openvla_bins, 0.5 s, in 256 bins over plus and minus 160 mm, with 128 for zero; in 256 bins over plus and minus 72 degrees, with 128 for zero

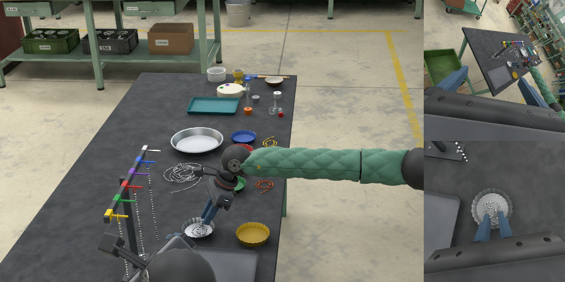R -17 228 1674, -42 83 36, -23 -49 84, 19. L -102 196 860, -31 12 94, 69 -66 31, 110. Camera 1050, -5 -87 -48

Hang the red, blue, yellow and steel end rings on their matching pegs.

123 87 101 150 96 121 30 128 128 128 128 128 128 255
